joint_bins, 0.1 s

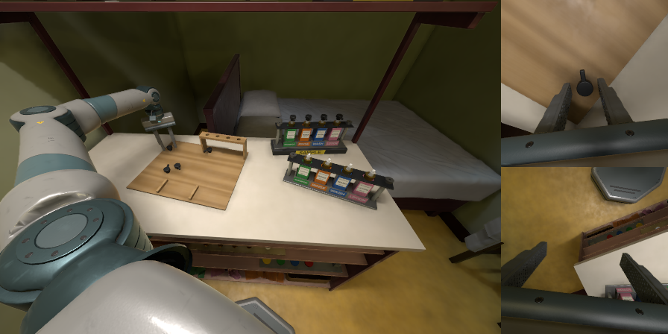R joints 117 58 -92 127 -66 98 -109, 438 -282 258, 0 0 -100, 0 100 0, 128. L joints 82 84 -90 70 -88 83 -132, 460 782 29, 0 0 -100, -89 45 0, 46. Torso joints 687. Base. Head 34 44. Camera 122 47 556, 59 40 -70, 56 -83 0

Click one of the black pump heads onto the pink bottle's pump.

128 128 128 128 128 128 128 255 128 128 128 128 128 128 128 11 128 128 128 128 128 128
